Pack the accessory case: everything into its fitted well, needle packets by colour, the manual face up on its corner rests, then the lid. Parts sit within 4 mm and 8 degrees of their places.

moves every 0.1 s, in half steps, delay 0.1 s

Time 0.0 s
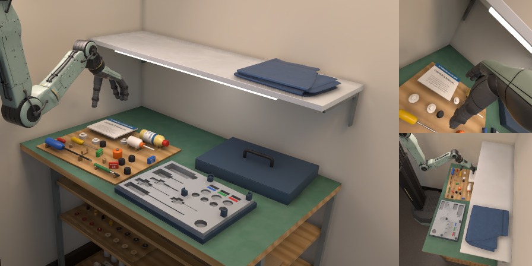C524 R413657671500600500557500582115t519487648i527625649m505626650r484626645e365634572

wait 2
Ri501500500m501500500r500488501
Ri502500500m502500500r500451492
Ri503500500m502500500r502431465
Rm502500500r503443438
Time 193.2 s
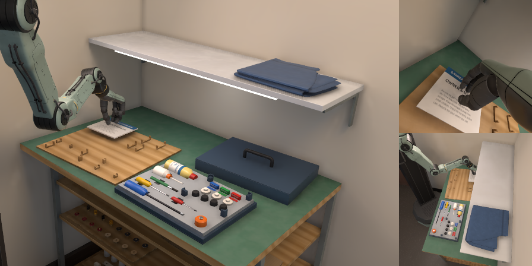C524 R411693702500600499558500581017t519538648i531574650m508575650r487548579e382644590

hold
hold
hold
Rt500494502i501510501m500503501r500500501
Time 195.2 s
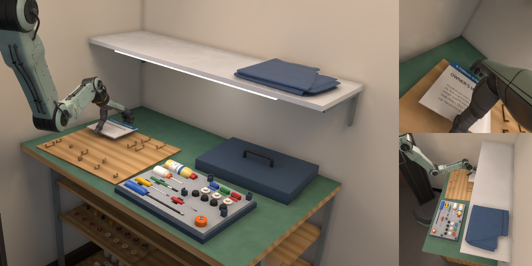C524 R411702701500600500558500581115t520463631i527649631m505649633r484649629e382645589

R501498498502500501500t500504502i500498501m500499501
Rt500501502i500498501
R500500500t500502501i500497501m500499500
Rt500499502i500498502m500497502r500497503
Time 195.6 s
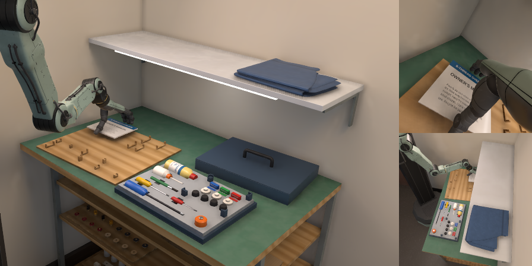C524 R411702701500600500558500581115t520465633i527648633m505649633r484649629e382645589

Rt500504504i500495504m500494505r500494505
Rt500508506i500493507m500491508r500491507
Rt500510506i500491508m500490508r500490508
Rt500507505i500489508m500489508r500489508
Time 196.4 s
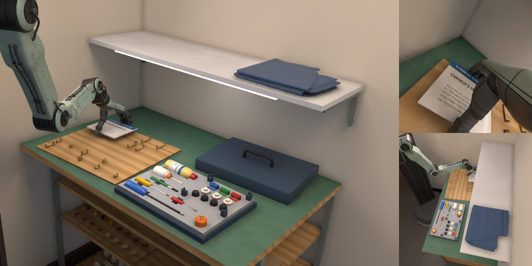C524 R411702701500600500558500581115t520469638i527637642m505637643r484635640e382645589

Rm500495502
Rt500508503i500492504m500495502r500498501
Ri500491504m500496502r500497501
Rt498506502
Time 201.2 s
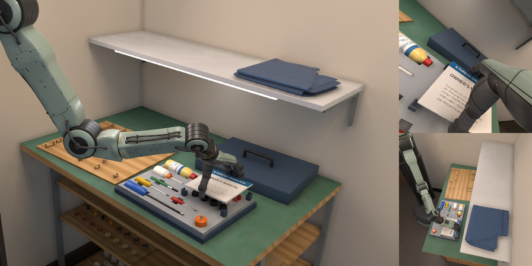C524 R526690566508600503564493576115t519474640i527635643m505633645r484634641e420643545

R499522502506500499500t499503500m501498500r500495502
R499514502
R496506502500500500500
R494500506m500497501r500494502
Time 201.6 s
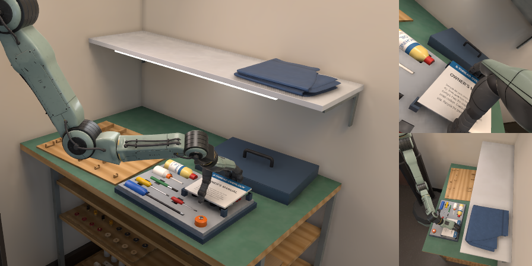C524 R526693567508600505564491576115t521475640i527635643m506634645r484634642e420643544

R495500504502500504500
R497504501504498505500
R500506500506500506500
R499504497504500505500
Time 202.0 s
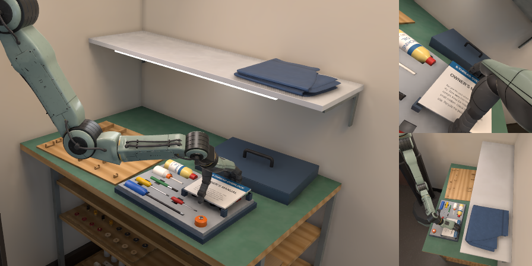C524 R525694567506600507564491577115t519475640i527635643m505634645r484634642e420643544

R497502493
R496500492
R498500496496502502500
R501504498494502506500
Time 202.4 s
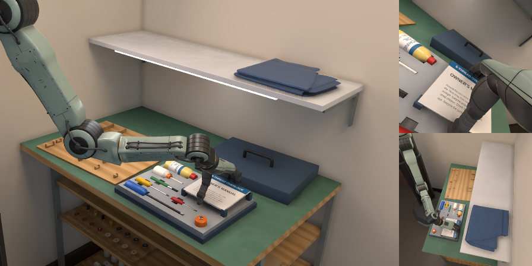C524 R525694566504600508564491577115t520475640i527636643m506634645r484634642e421642543

R503504499493500507500
R502502501494500506500
R500502500
hold
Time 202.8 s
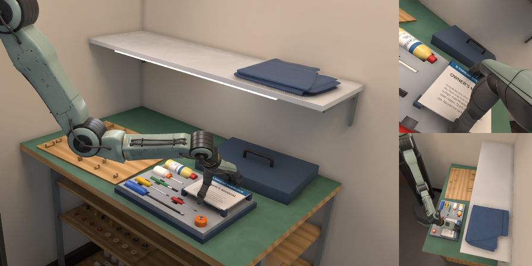C524 R525696566499600503564498577115t520475640i527636643m506634645r484634642e424641544

hold
R500502500t498502501i499492503m500498500r501495502
R502504501t499501500i500497501m500499500r500498501
Rt500500499i500501500m500501500r500501500
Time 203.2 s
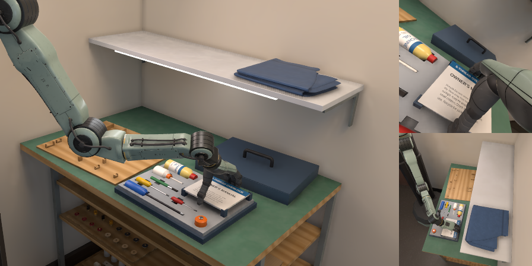C524 R525696566499600503564498577115t520475640i527636643m506634645r484634642e424641544

Rt500499499i500501499r500501499
Rt498499499m500501499r500501499
Rt499499499i500500499r500501499
Rt499497498i500503498m500503497r500503498
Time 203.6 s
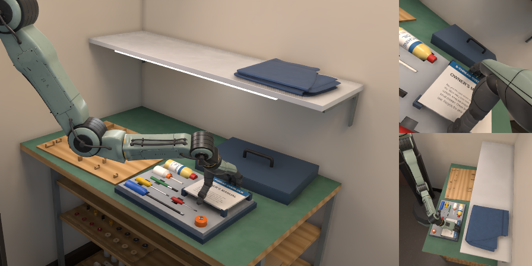C524 R525696566499600503564498577115t520472638i527638642m506636644r484636641e424641544

Rt499494497i500508494m500509494r500508494
Rt499492495i500507494m500509493r500509492
Rt500495497i500504496
Rt501500500i500501499
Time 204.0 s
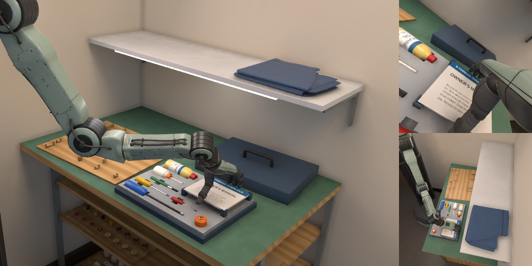C524 R525696566499600503564498577115t519464634i527645636m505644638r484644634e424641544

R500498500t500502502
Rt500501501e500508500
Rt500501500e500516500
Re500522500
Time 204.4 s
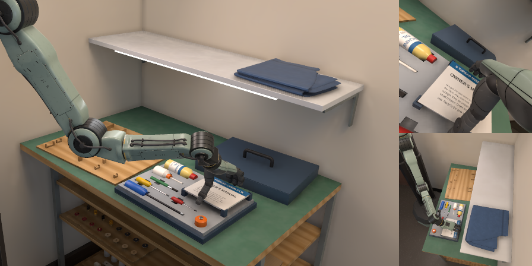C524 R525696566500600503564498577115t520467636i527645635m505645637r484646632e424643544

R500498500e502526501
Re503530499
Re504532501
Re504534501
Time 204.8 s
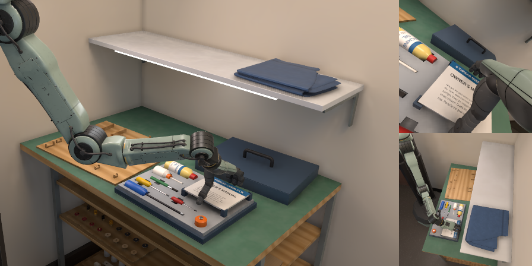C524 R525696566500600503564498577115t518468636i527645635m505645637r484646632e424647544

Re507536500
Re507536500
Re507536500
Re510536499
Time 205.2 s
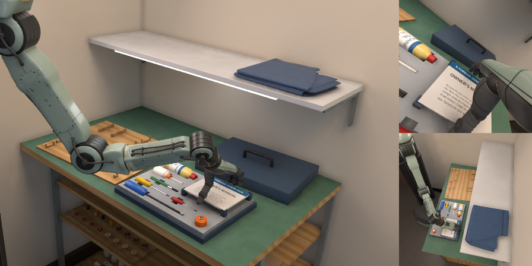C524 R525696566500600503564498577115t518468636i527645635m505645637r484646632e425655544

Re510536499
Re510534499
Re510530499
R500500500e510524499
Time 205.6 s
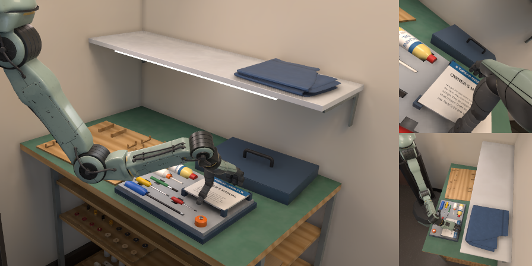C524 R525696566500600503564498577115t518468636i527645635m505645637r484646632e427663544

Re507520500
Re507516500
R500502500
Re503508499
